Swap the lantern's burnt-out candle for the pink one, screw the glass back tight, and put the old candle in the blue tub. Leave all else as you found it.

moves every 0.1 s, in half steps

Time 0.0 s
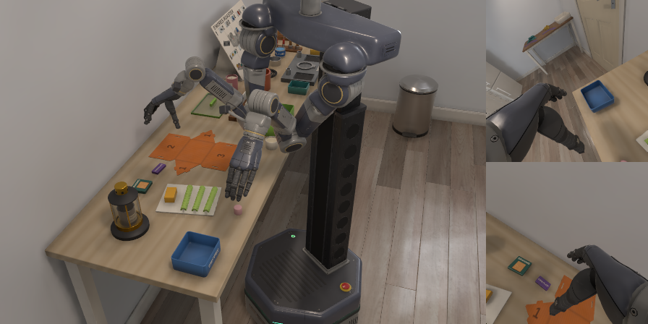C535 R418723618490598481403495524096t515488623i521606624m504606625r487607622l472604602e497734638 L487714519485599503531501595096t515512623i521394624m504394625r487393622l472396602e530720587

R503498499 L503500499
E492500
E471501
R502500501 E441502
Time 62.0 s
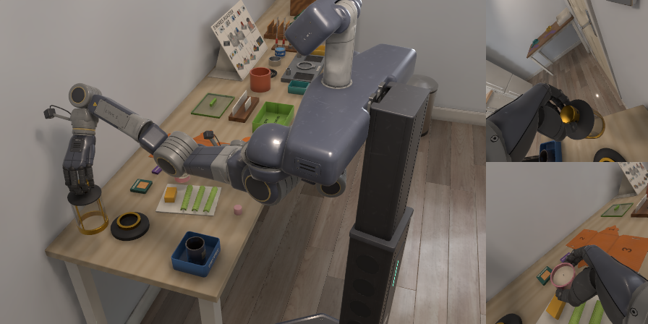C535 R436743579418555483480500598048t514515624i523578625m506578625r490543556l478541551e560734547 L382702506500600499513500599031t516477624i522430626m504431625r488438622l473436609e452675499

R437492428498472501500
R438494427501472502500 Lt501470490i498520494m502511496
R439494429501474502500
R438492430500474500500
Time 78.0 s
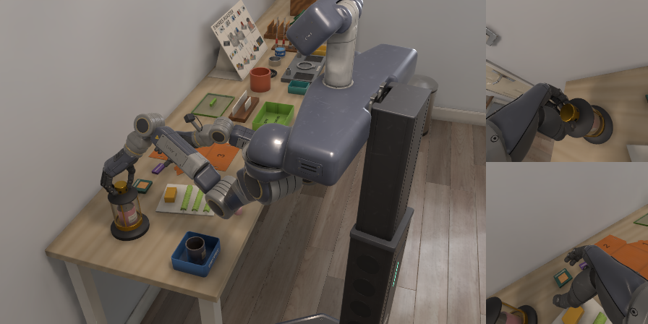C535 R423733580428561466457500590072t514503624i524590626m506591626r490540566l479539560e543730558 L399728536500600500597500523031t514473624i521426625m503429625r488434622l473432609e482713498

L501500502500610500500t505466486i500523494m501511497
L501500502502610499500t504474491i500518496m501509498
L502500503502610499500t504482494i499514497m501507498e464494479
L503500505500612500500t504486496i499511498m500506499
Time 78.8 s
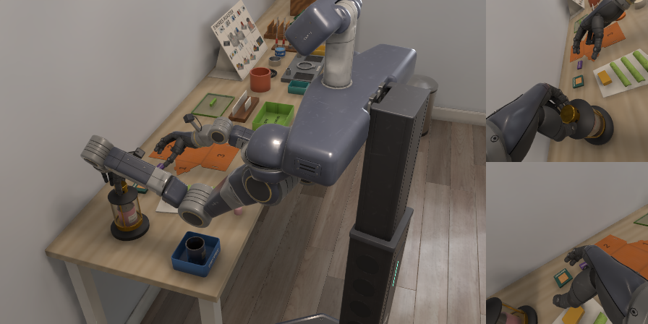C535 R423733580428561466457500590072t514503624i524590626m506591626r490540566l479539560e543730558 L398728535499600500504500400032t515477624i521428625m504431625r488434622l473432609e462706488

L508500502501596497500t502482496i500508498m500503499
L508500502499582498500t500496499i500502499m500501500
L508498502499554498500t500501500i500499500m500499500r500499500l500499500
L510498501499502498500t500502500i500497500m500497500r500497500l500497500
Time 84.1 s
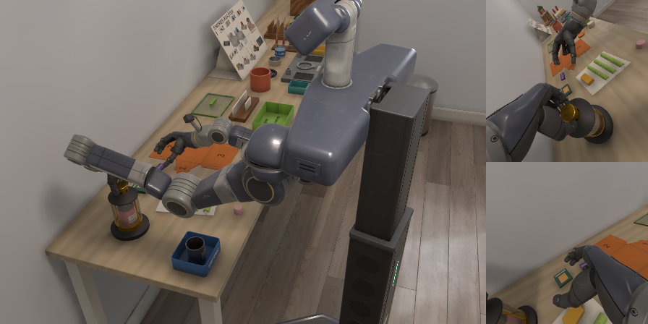C535 R423733580428561466457500590072t514503624i524590626m506591626r490540566l479539560e543730558 L397729535499600500467499406031t517475624i521427625m503431625r488433622l472431609e454697487

L509500504501556497500t503461482m501511496
L511500503502534499500
L513500502500514500500t499461483m501509497
hold
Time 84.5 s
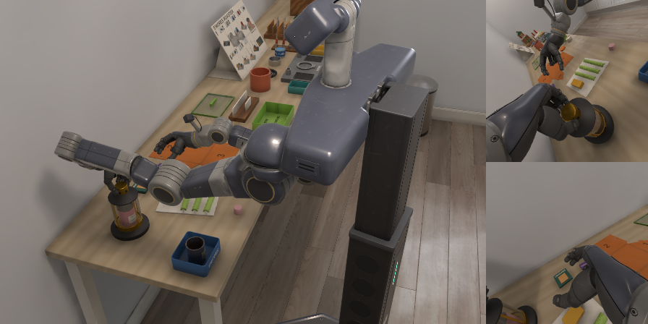C535 R422733581428561466457500590072t514503624i524590626m506591626r490540566l479539560e543730558 L397729536499600500445499417030t522474624i520427625m503432625r488433622l472431609e449688487

Lt496462483
hold
L504498500500500500500t495463484
hold
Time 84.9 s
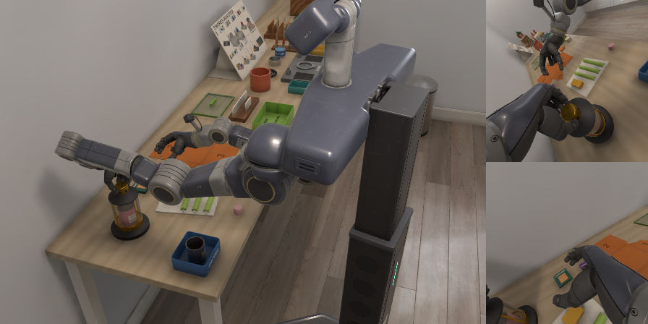C535 R423733581428561466457500590072t514503624i524590626m506591626r490540566l479539560e543730558 L397729536499600500445499417030t521474624i520427625m503432625r488433622l472431609e449687487

L506498499
Lt494463484
L503498498500500500500
hold
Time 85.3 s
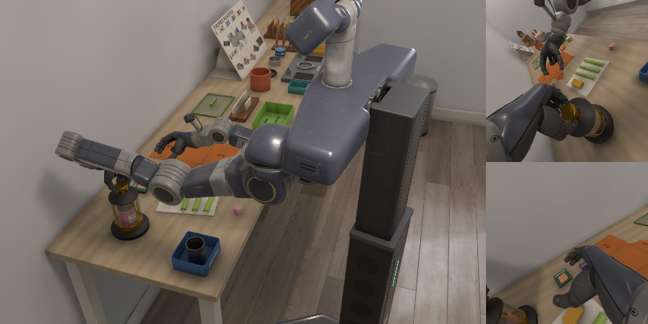C535 R423733581428561466457500590072t514503624i524590626m506591626r490540566l479539560e543730558 L397729536499600500446500416030t520474624i520426625m503431625r488433622l472431609e449688487

Lt493463484m502510496
hold
Rt501499500i500502500m500501500 Lt495465485i500524493
Rt501490500i500510500m500510500 L506498499500500500500t495483495i501512498m501505499
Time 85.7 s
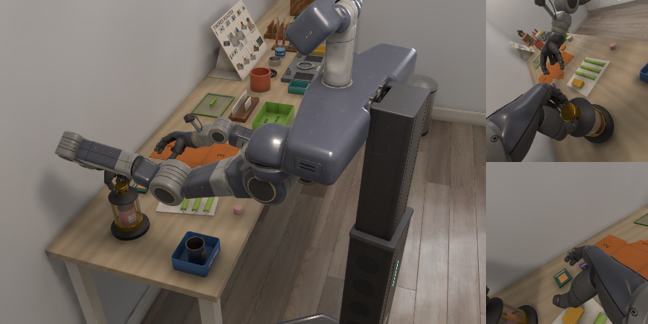C535 R423733581428561466457500590075t515502625i524592626m506592626r490540566l479539560e543730558 L397729536498600500446500416030t520474624i520426625m504431625r488433622l472431609e449688487

Rt500485499i500514499m500516500 L511498498499496498500t500501500i501500500m499500500
L512500497t500501500i500498500m499499500r500498500l500498500
Ri500505499 L511500498499500498500t500502500i499497500m500497500r500496500l500496500
L509490499t501502500i499496500m500496500r500495500l500495500
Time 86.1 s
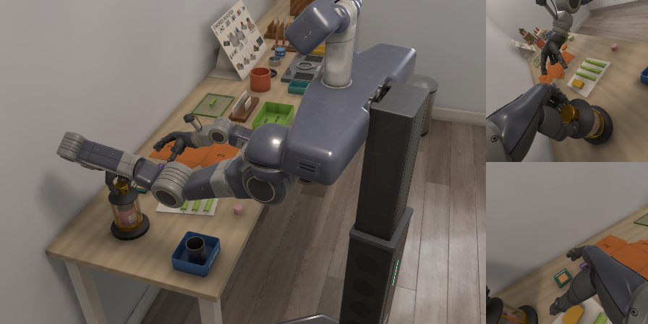C535 R423733581428561466457500590096t515488623i524605624m506607626r490540566l479539560e543730558 L398729536500600500448500415037t519478624i520423626m503428625r488430622l472428609e450690487

Ri500501500 L506474499t499510500i500492500m501492500r500489500l500490500
L503454498502498499500t497519500i501485500m501484500r500483500l500483500
L504440495503496501500t497523500i501479500m501479500r500482500l500479497
L509446483510490501500t497523499i501479498m500476499r500480500l500481493
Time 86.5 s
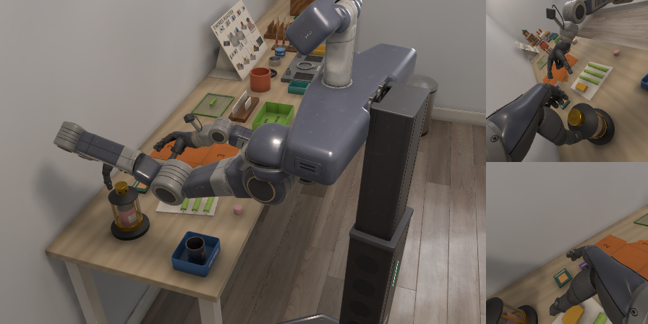C535 R423733581428561466457500590096t515488623i524605625m506607626r490540566l479539560e543730558 L398718535499600502450501413079t517499625i520402626m504407626r488411622l472407608e450688488

L516464465520480502500t498517498m500482499r500481499l500487494
L522480450526472505500r500487499l500491495
L526488443531466509500m500497500r500493499
L529494439533462513500t500501500r500497500
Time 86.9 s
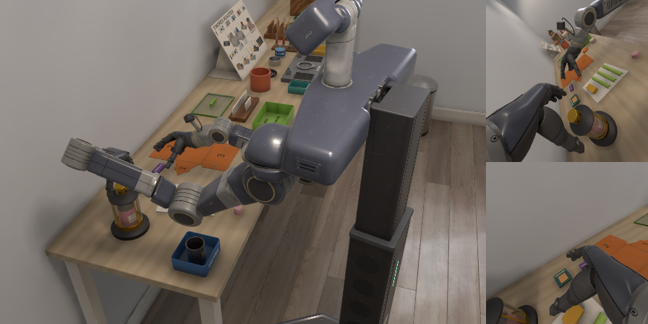C535 R423733580428561466457500590096t515488623i524605625m506607626r490540566l479539560e543730558 L402714527493598519467516407096t515512623i521394624m504394625r487394621l473398604e459704485

L532494437534460517500
L533494438533460520500
L532494439528460523500
L530494445524462525500
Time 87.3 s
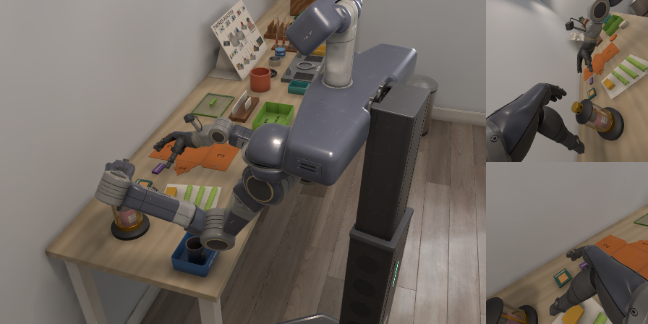C535 R423733580428561466457500590096t515488623i524605625m506607626r490540566l479539560e543730558 L408713512466586537494538408096t515512623i521394624m504394625r487393622l473399604e477722479

L526494454519470524500
L520496463513476518500
L512498474508482514500
L510498485505488509500
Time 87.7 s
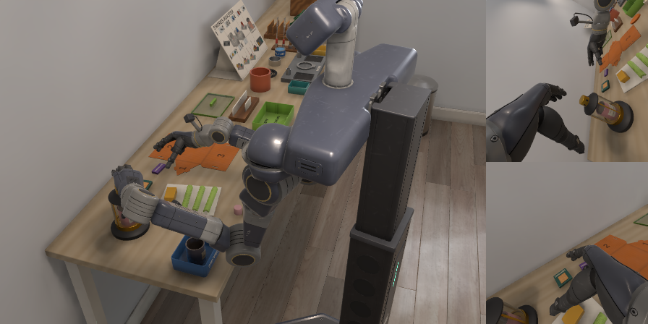C535 R423733580428561466457500590096t515488623i524605625m506607626r490540566l479539560e543730558 L411712505449577538504546411096t515512623i521394624m504394625r487393622l473399604e492730473

L508498493
L503500498501500502500
hold
hold
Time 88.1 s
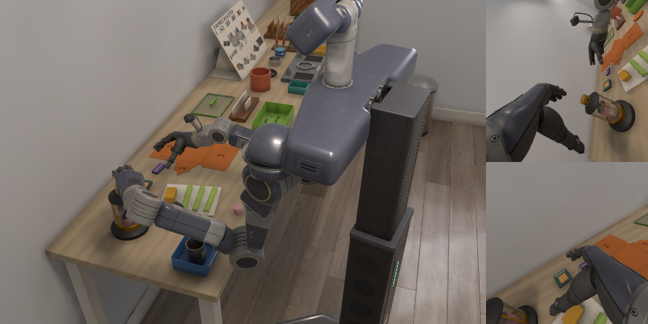C535 R423733581428561466457500590096t515488623i524605625m506607626r490540566l479539560e543730558 L411712504448576538505547412096t515512623i521394624m504394625r487393622l473399604e494731471

hold
hold
L503498501
hold
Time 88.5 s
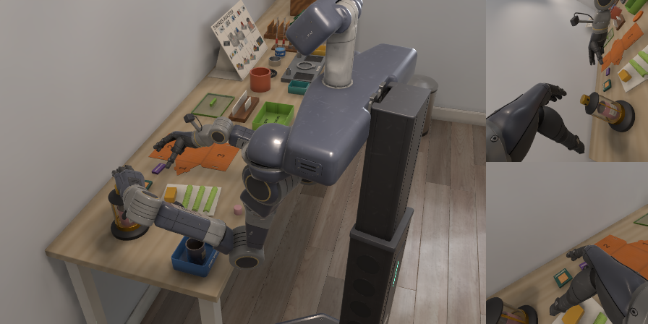C535 R423733581428561466457500590096t515488623i524605625m506607626r490540566l479539560e543730558 L411712504448576538505547412096t515512623i521394624m504394625r487393622l473399604e494731471

hold
hold
hold
hold
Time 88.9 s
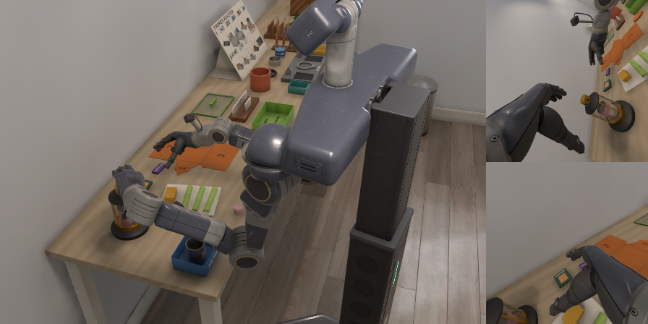C535 R423733581428561466457500590096t515488623i524605625m506607626r490540566l479539560e543730558 L411712505448576538504547412096t515512623i521394624m504394625r487393622l473399604e494731471

done
